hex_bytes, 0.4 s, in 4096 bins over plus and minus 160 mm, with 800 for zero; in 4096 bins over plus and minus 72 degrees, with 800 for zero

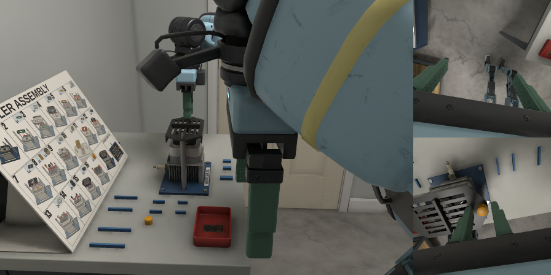R -50 306 898, -1 100 -1, 5 1 100, 30. L 43 190 288, 0 100 0, 1 0 100, 110. Base. Camera 471, 0 39 92, 100 0 0

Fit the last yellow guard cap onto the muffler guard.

7FB7F678C7FC800800B91800800800800800800000800800800
